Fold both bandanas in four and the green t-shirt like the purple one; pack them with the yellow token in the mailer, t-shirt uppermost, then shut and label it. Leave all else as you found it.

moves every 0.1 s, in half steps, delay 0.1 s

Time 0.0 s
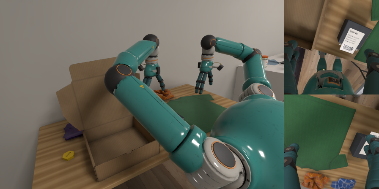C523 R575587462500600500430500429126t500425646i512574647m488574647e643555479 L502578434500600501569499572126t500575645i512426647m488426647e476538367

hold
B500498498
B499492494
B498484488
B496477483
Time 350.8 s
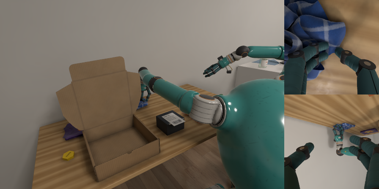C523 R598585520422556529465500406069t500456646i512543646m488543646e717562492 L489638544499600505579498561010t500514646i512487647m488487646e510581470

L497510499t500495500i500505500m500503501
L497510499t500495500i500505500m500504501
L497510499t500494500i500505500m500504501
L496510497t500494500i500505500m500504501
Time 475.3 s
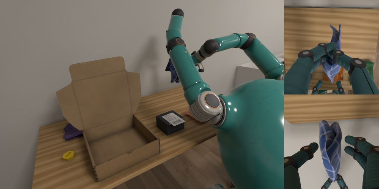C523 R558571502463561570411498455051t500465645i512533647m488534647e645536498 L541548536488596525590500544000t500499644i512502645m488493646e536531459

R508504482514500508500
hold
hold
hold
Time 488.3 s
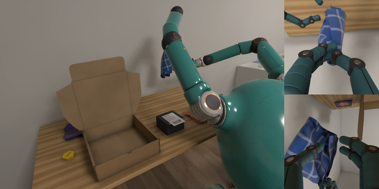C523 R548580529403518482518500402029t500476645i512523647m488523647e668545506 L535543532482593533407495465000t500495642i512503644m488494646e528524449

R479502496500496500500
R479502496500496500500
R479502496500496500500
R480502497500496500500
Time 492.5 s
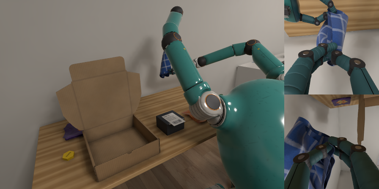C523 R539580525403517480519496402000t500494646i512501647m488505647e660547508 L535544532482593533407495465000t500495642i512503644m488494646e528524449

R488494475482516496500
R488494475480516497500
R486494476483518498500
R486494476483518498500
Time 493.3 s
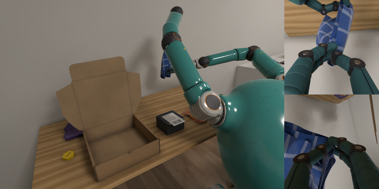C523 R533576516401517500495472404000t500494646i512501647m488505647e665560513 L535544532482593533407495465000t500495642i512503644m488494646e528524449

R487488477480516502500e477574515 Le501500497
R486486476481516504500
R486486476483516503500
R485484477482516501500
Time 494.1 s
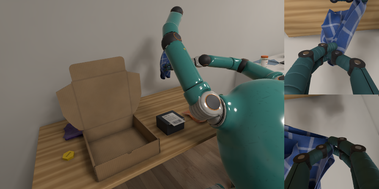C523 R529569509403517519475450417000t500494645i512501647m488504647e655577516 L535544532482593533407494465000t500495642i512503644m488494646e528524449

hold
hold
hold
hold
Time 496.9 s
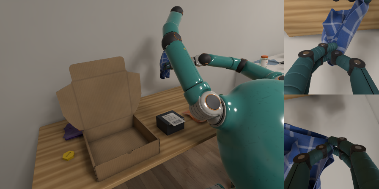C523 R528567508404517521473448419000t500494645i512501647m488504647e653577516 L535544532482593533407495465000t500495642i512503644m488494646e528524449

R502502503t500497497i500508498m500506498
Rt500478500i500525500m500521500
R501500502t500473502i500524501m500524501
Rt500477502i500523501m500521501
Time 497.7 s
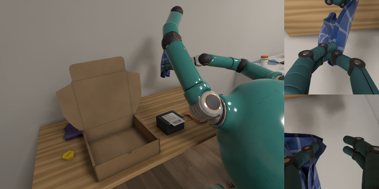C523 R528567509404517521474448419046t500467646i512531647m488531647e654577516 L535543532482593533407495465000t500495641i512503644m488494646e528524449

R519496496
R520496496
R525496495
R531496494
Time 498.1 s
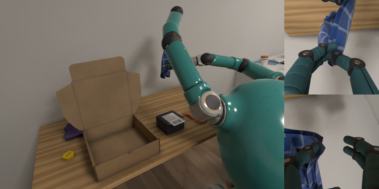C523 R532567508404516521474448419046t500468646i512531647m488531647e657577517 L535543532482593533407495465000t500495641i512503644m488494646e528524449

R536494494
R535494492
R522496495
hold
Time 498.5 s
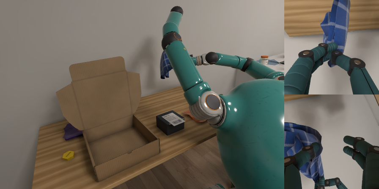C523 R539566507404516521473448419046t500468646i512531647m488531647e663577517 L535543532482593533407495465000t500495641i512503644m488494646e528524449

R500500500
hold
hold
hold
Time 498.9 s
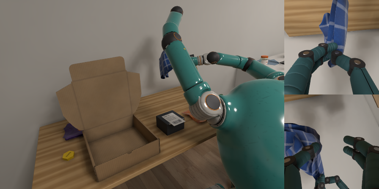C523 R540565507404517521474448419046t500468646i512531647m488531647e664576517 L535544532482593533407495465000t500495641i512503644m488494646e528524449

hold
hold
hold
hold
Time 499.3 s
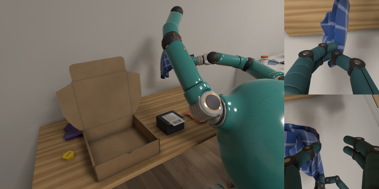C523 R540565507404517521474448419046t500468646i512531647m488531647e664576517 L535543532482593533407495465000t500495641i512503644m488494646e528524449

hold
hold
R504500500501500497500
R506498499 L499500498498502501500
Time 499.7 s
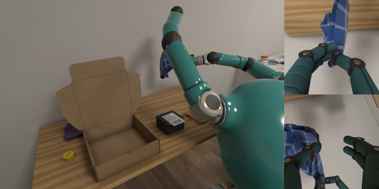C523 R540565507404517521474448419046t500468646i512531647m488531647e664576517 L535543532482593533407495465000t500495641i512503644m488494646e528524449

R511498496504502495500 L499502498497506502500
R518498495508502493500 L501504497497508502500
R526498493510502490500 L500506496496510505500
R530496492511504487500 L498508492494512506500
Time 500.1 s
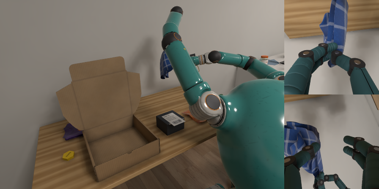C523 R542565506404519522471452417046t500468646i512531647m488531647e666574516 L535544532482593532405493468000t500495641i512503644m488494646e528524449

R535494489514504483500 L498508492492516507500
R541494491515504482500 L499510489492520507500
R544494492516504480500 L499512489490520508500
R540496494518504479500 L500512488490520508500
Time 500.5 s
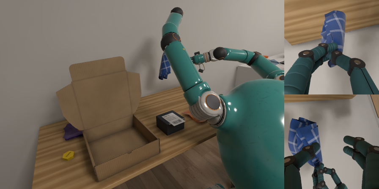C523 R550564504408527527464463414046t500468646i512531647m488531647e671566514 L535546530482594530403487480000t500495641i512503644m488494646e527524448

R537494497518500479500 L502512487489522509500
R536496503517496477500 L501510486489522509500
R534496504517492477500e531466482 L501512486489522509500
R534496504515490478500 L500512484490522508500
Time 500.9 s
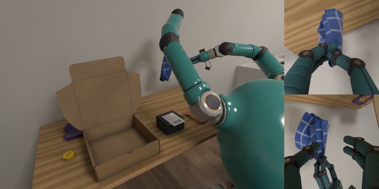C523 R559564504413538532459481411046t500468646i512531647m488531647e677559511 L535548527480595525402480497000t500495641i512503644m488494646e525524448

R532494505515490478500 L500512484490522508500
R532496505515490478500 L501512486489522509500
R531496506515490478500 L503512485489522509500
R531496506515492478500 L503514485489522509500
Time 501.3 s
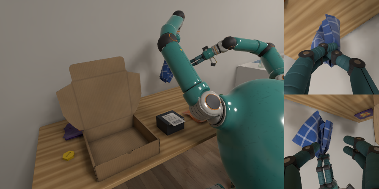C523 R566563504418548530465498406046t500468646i512531647m488531647e683554508 L535551524478595522404475514000t500495641i512503644m488493646e523524447

R528496505516492475500 L502512483490522508500
R526496506517490477500 L500514484490522506500
R525498509515490478500 L501514486488522507500
R526498510515490478500 L504514486488522507500
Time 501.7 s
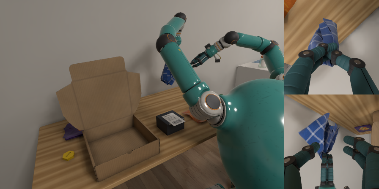C523 R572562506425558531472515405046t500468646i512531647m488531647e685551506 L535554520476595518410471532000t500495641i512503644m488493646e521525446

R526498510515490478500 L504514486489522504500
R525498511515490478500 L500514484489520504500
R522498515509486479500 L500516484487522505500
R521500518501480481500 L503516485487522505500
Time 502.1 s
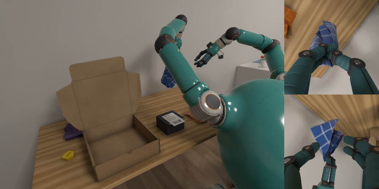C523 R578562508433566533483529406046t500468646i512531647m488531647e686549505 L536557517474596514417471548000t500495641i512503644m488493646e519525446

R521500521497478483500e504504500 L504516486489522504500
R519500522497478483500e500502500 L504516486489522504500
R517500523496478481500 L500516484487522505500
R515502526498478480500 L500516484487522505500
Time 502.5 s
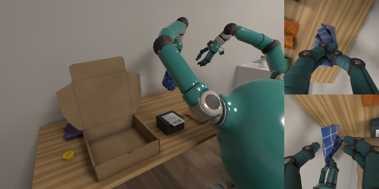C523 R583562512438575522502530405046t500468646i512531647m488531647e687549505 L536561514473596510428473564000t500495641i512503644m488493647e518526446

R514502529499478482500 L501516486489522504500
R512504530497478483500 L504516486489520504500
R510504531497478483500 L504516486489520504500
R508504530497480483500 L504516486489520504500
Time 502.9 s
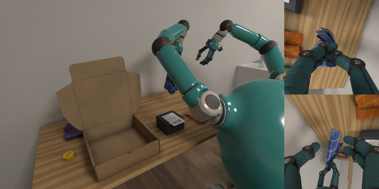C523 R586563518446583511522527406046t500468646i512531647m488531647e683551507 L537564510471595506440477577000t500495641i512503644m488492647e516527445

R507502528498484485500 L502514487490516503500
R506502524500486488500 L500512488490514503500
R505502518500488491500 L501508490492512502500
R503502514499492494500 L502506495494508501500e501496497
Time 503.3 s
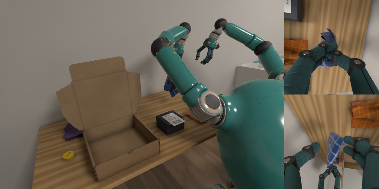C523 R588564524454589503537522410046t500468646i512531647m488531647e677551508 L537567507469595503451481585000t500495641i512503644m488492647e515528446

R500500509500494496500 L501504497497506502500
R501500506500496496500 L501504497
L502502499500502500500
L500500500
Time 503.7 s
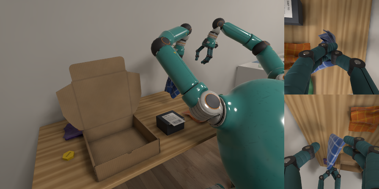C523 R589564526458591500543520412046t500468646i512531647m488531647e674550509 L537568506467595502456483588000t500495641i512503644m488492647e515528445

hold
hold
hold
hold
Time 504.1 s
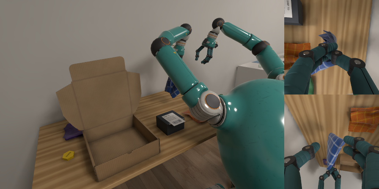C523 R589564526458591500543519412046t500468646i512531647m488531647e674550509 L537568506468595502456483588000t500495641i512503644m488492647e515528445

hold
hold
hold
hold
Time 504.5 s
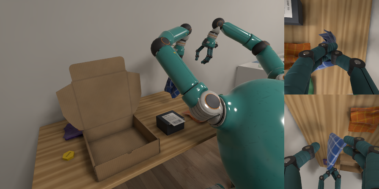C523 R589564526458591500543520412046t500468646i512531647m488531647e674550508 L537568506468595502456483588000t500495641i512503644m488492647e515528445

hold
hold
hold
hold
hold
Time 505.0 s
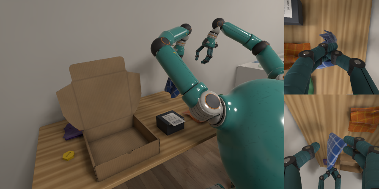C523 R589564526458591500543520412046t500468646i512531647m488531647e674550508 L537568506468595502456483588000t500495641i512503644m488492647e515528445

hold
hold
hold
hold
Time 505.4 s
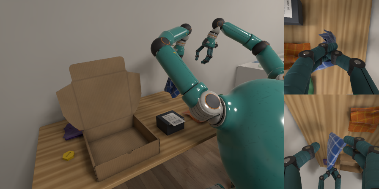C523 R589564526458591500543520412046t500468646i512531647m488531647e674550508 L537568506468595502456483588000t500495641i512503644m488492647e515528445

hold
hold
hold
hold
R499500498500502500500t500503500i500497500m500497500
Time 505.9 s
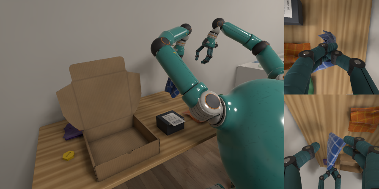C523 R589564526458591500543520412046t500468646i512531647m488531647e674550508 L537568506468595502456483588000t500495641i512503644m488492647e515528445

R498500497498502501500t500507498i500495499m500495499
R499502494497504504500t500503500i500497500m500498500
R499502489497508504500t500508498i500494499m500494499
R498504485495510503500t500498501i500500501m500500501
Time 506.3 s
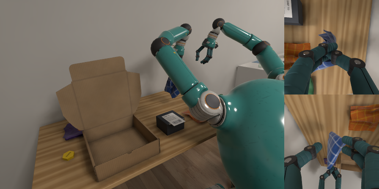C523 R588564525457590500540519410038t500472645i512527646m488528646e675551509 L537568506468595502456483588000t500495641i512503644m488492647e515528445

R498504480493512504500i500501500
R497508479491514505500t500496501
R495510478490516506500m500501500e519500496
R493510479490516506500i500501500
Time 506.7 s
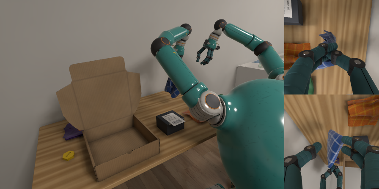C523 R588566521454589500530515406039t500471646i512527646m488527647e677551508 L537568506468595502456483588000t500495641i512503644m488492647e515528445

R492510477490516508500
R490514478490516508500
R491514480490518506500
R489514481491518505500
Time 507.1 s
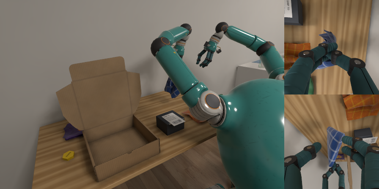C523 R586568516449586499518510402039t500471646i512528646m488528647e680552508 L537568506468595502456483588000t500495641i512503644m488492647e515528445

R488514482491516505500
R486516483490516508500
R484516484490516508500
R483518486492516507500
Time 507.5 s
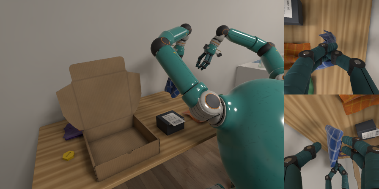C523 R583571512445584500505504400039t500471646i512528646m488528647e682553508 L537568506468595502456483588000t500495641i512503644m488492647e515528445

R482518487495516507500
R479520487499516510500
R479520487501516511500
R479524487502516512500e508500498
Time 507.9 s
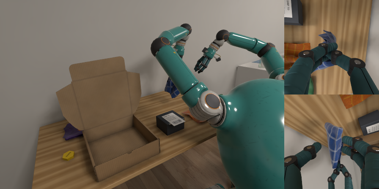C523 R578575509441580505493501400039t500471646i512528646m488528647e683554508 L537568506468595502456483588000t500495641i512503644m488492647e515528445

R479526487502516512500e505498497
R479528487501518511500
R476528486501516511500
R474530487501514511500
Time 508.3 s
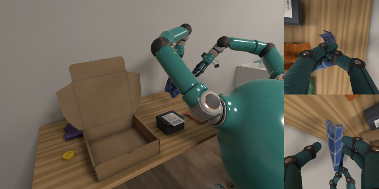C523 R573581506435575514480501402039t500471646i512528646m488528647e683554508 L537568506468595502456483588000t500495641i512503644m488492647e515528445

R474534490500510509500
R473534497500506504500
R471532505
R474528510
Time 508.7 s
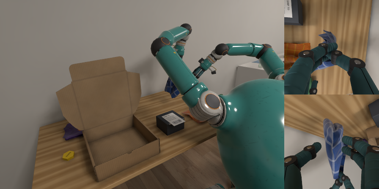C523 R568588505433572519474500404039t500471646i512528646m488528647e679556510 L537568506468595502456483588000t500495641i512503644m488492647e515528445

R478522510
R485514506
R490510503
hold
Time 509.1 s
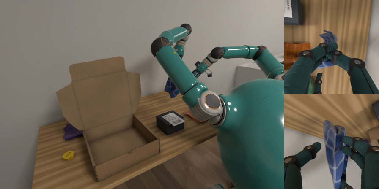C523 R563592507433572519474500404039t500471646i512528646m488528647e675558512 L537568506468595502456483588000t500495641i512503644m488492647e515528445

hold
hold
hold
hold
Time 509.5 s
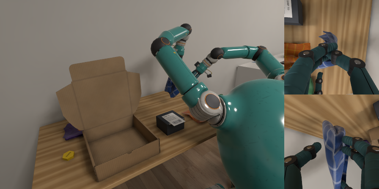C523 R563592507433572519474500404039t500471646i512528646m488528647e675559512 L537568506468595502456483588000t500495641i512503644m488492647e515528445

hold
hold
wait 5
R502500499t500505500i500496500m500495500
R503500498499498498500
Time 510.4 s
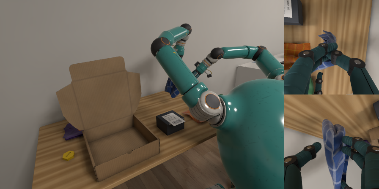C523 R563592507433572519474500404039t500471646i512528646m488528647e675559512 L537568506468595502456483588000t500495641i512503644m488492647e515528445

Rt500505500i500496500m500495500
Rt500505500i500496500m500495500
Rt500505500i500496500m500495500
Rt500505500i500496500m500495500
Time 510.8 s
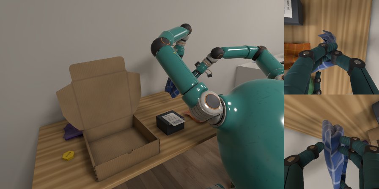C523 R563592506433572518474500403026t500478646i512523646m488521647e675559512 L537568506468595502456483588000t500495641i512503644m488492647e515528445

Rt500505500i500496500m500495500
Rt500505500i500496500m500495500
Rt500505500i500496500m500495500
Rt500505500i500496500m500494500
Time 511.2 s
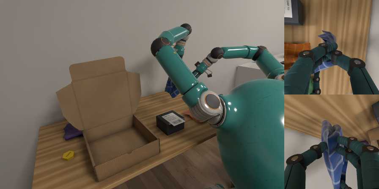C523 R563592507433572518474500403015t500484646i512518646m488515647e675559512 L537568506468595502456483588000t500495641i512503644m488492647e515528445

Rt500505500i500496500m500494500
Rt500505500i500496500m500494500
Rt500505500i500496500m500494500
Rt500505500i500496500m500494500
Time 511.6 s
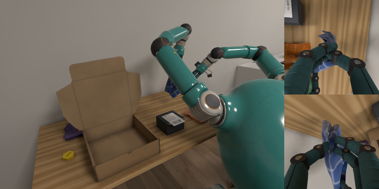C523 R563592507433572518474500403004t500490646i512514646m488509647e675559512 L537568506468595502456483588000t500495641i512503644m488492647e515528445

Rt500506500i500495500m500493499
Rt500506500i500494500m500492499
Rt500502499i500493499
Ri500492499m500495498
Ri500491498
